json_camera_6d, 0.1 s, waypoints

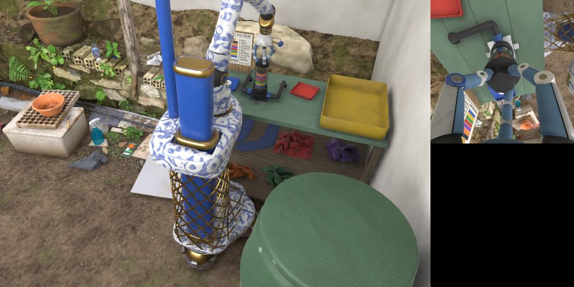R 248 -433 1711, 1 75 66, -92 26 -29, 35, tips 0 -25 145, 25 4 144, -13 22 143. Base. Camera 1041, 0 -75 -66
{"arm": {"position": [0.248, -0.433, 1.711], "rotation": [0.386, 0.605, -0.696, -0.923, 0.259, -0.287], "gripper": 0.035, "thumb": [0.000, -0.025, 0.145], "index": [0.025, 0.004, 0.144], "middle": [-0.013, 0.022, 0.143]}, "base": [0.000, 0.000, 0.000]}

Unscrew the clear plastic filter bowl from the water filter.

{"arm": {"position": [0.249, -0.432, 1.713], "rotation": [0.750, 0.432, -0.500, -0.661, 0.498, -0.561], "gripper": 0.021, "thumb": [0.000, 0.010, 0.124], "index": [-0.019, -0.006, 0.114], "middle": [0.013, -0.020, 0.112]}, "base": [0.000, 0.000, 0.000]}
